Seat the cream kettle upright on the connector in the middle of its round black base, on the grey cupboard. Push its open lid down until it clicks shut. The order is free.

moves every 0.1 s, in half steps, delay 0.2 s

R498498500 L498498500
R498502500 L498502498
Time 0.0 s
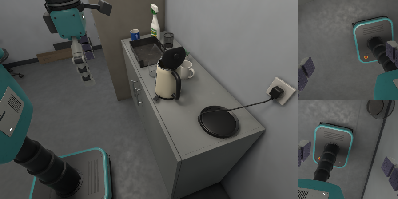C546 R457566343500600500525500403116e374452307 L421564426500600500525500403116e339450388

R498512500e504516501 L498512498e504516501
R498528498e502532500 L498528498e502532500
R498546498e504548501 L498544500e504546503
R498558498e509554504 L498558500e509552504
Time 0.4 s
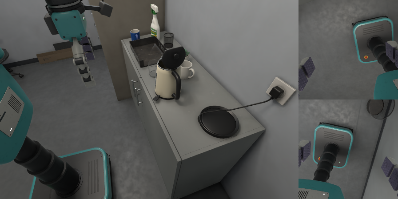C546 R457568343500600500525500403116e374452307 L421566426500600500525500403116e339450388

R498558500e507554503 L496558499e507554503
R498556500e506554503 L498556500e507554503
R496550499e504554501 L498550500e504554501
R496548499e502554500 L498548498e502554500
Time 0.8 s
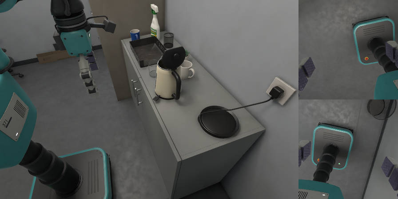C546 R457578343500600500525500403116e375461308 L421575426500600500525500403116e340458389

R496548497e502554500 L496550497e502554500
R498550498e504554501 L496550497e502554500
R498550498e504554501 L498550500e502554500
R498550500e504554501 L498548500e502554500
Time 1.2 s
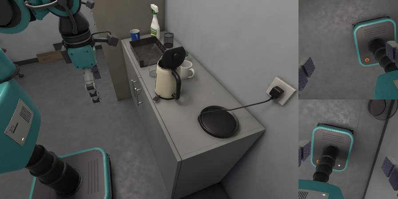C546 R456587343500600500525500403116e375470308 L421584426500600500525500403116e340467389

R498542500e498552500 L498542500e498554500
R498530500e494544497 L498528498e494546497
hold
L498502498
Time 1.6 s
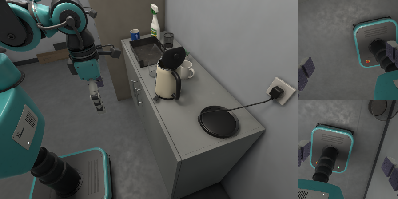C546 R457594343500600500525500403116e375479307 L421592426500600500525500403116e340476389

hold
L498500500
hold
hold
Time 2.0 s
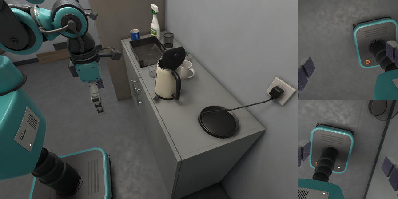C546 R456596343500600500525500403116e374482307 L421594426500600500525500403116e339480388

R507502507501500496500
R519508520502498490500
R542518545504498480500
R563528565508496471500
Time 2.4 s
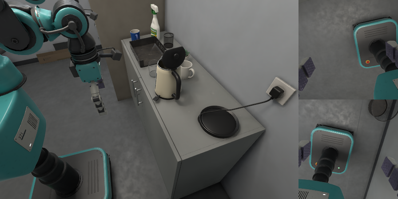C546 R457597343501600500525500403116e374482307 L421594426500600500525500403116e339480388

R578536580509496465500
R585542588510496461460
R588544590510496459460
R592544591510496457460
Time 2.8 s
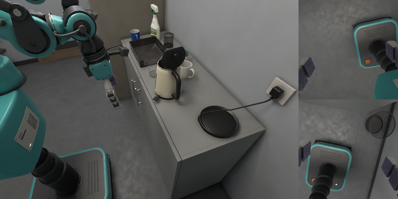C546 R468602354517599504527499404116e379484311 L421594426500600500525500403116e339480388

R592546591510494457460
R593546589510494457460
R593548587510494457475
R592550583510494457500
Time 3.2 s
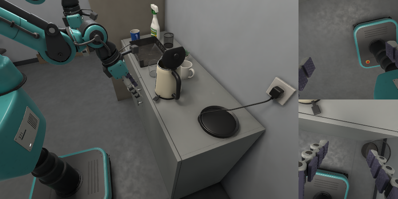C546 R482609368536593508529497404071e390489320 L421594426500600500525500403116e339480388

R591554577510496459500
R585554567510496461500
R566544547508496469500
R547532530506496479500
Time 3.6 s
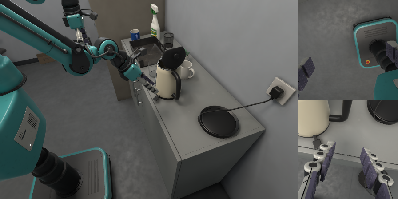C546 R500619384559579515531495405046e401499331 L421594426500600500525500403116e339480388

R524518513504498489500
hold
R502500498
hold
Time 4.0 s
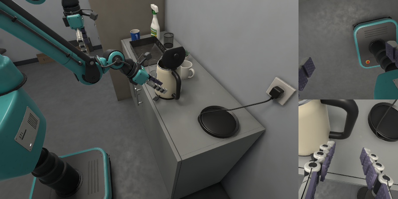C546 R508625389568571519532494405046e409509338 L421594426500600500525500403116e339480388

hold
hold
R498496498
R497494495
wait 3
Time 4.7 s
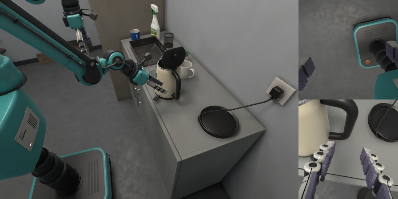C546 R508625389568571519532494405046e409509338 L421594426500600500525500403116e339480388

hold
R512504502
R527514509
R555534519
R580550528
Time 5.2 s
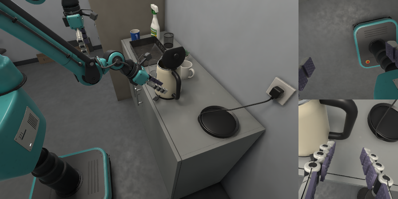C546 R508625389568571519532494405046e410509338 L421594426500600500525500403116e339480388

R597562533
R599564534
R581552526
R556536517
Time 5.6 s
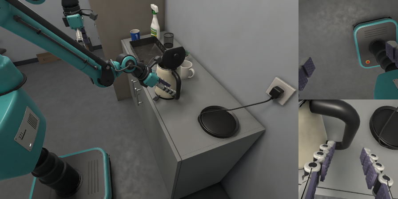C546 R520633393568571518532494405046e417520341 L421594426500600500525500403116e339480388

R529516508500500498500
R512504502
hold
R500496500500500500460
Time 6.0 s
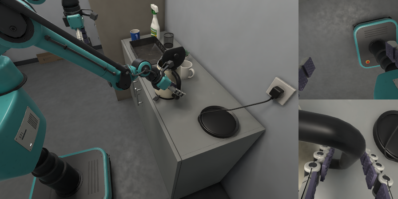C546 R531641397568571518532494405046e423531343 L421594426500600500525500403116e339480388

R500496500500500500460
R498496498500500500460
R498496498500500500460
R498496498500500500471
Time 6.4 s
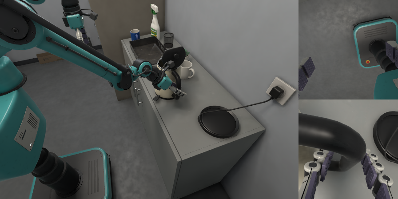C546 R532641397568571518532494405046e423532343 L421594426500600500525500403116e339480388

hold
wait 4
R498486498
R498470498
R498444498
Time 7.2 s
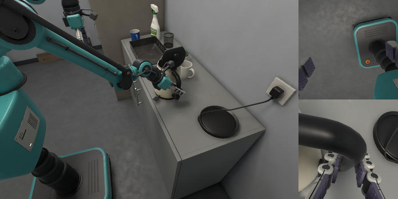C546 R532641397568571518532494405021e423532343 L421594426500600500525500403116e339480388

R496424499
R494424499
R493436497
R496458497
